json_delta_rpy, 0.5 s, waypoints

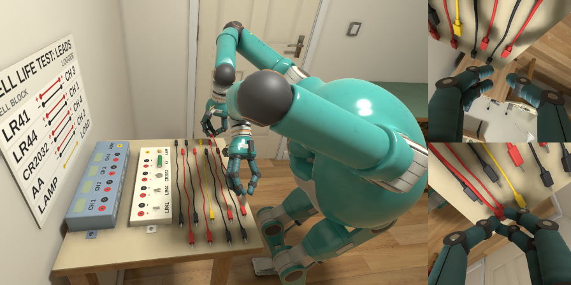R 391 -212 58, 7 -11 -99, 83 -55 11, 0, tips 0 -7 144, 12 13 147, -12 -1 143. L 352 106 67, 1 72 -69, -91 -29 -31, 17, tips 0 18 145, 12 -16 146, -12 -16 146. Base. Camera 553 550 526, -18 -82 -55, -98 16 8

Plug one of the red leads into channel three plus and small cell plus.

{"right": {"position": {"x": 9.7, "y": 6.3, "z": 5.0}, "rotation": {"roll": 15.3, "pitch": -2.1, "yaw": -3.5}, "thumb": {"thumb_x": 0.0, "thumb_y": 10.2, "thumb_z": -4.9}, "index": {"index_x": 0.0, "index_y": -17.7, "index_z": -8.1}, "middle": {"middle_x": 0.0, "middle_y": -2.5, "middle_z": -1.3}}, "left": {"position": {"x": -2.2, "y": -4.5, "z": -3.1}, "rotation": {"roll": 2.3, "pitch": -0.1, "yaw": 0.0}, "thumb": {"thumb_x": 0.0, "thumb_y": 0.3, "thumb_z": 0.1}, "index": {"index_x": 0.0, "index_y": -0.3, "index_z": 0.1}, "middle": {"middle_x": 0.0, "middle_y": -0.3, "middle_z": 0.1}}, "base": {"forward": 0.0, "left": -0.3, "turn_left": 0.0}}
